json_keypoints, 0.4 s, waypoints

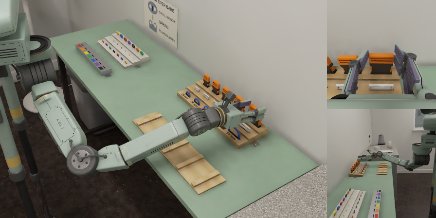R 920 -250 103, 94 29 -17, 30 -95 1, 58. Base. Camera 355 -1206 901, 20 77 -60, 97 -25 0
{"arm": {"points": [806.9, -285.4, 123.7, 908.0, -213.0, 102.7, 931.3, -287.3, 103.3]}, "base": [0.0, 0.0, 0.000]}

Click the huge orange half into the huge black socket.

{"arm": {"points": [807.0, -285.5, 124.6, 906.4, -208.1, 102.8, 932.9, -292.2, 103.2]}}
